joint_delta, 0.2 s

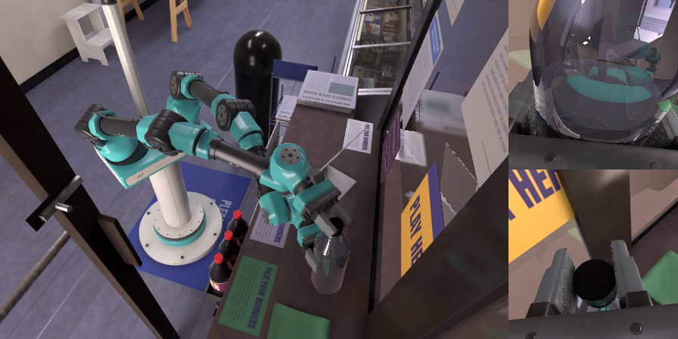R joints -20 69 37 -99 32 -92, 985 -2 1203, 97 -14 -21, -15 -99 -4, 34. L joints -15 73 44 -18 -26 -6, 1001 -2 1060, 92 -37 9, -37 -93 -6, 79. Camera 1132 -396 1801, -49 46 -74, 67 74 1

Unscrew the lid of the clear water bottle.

R529454581401375567466 L500500499499500498491
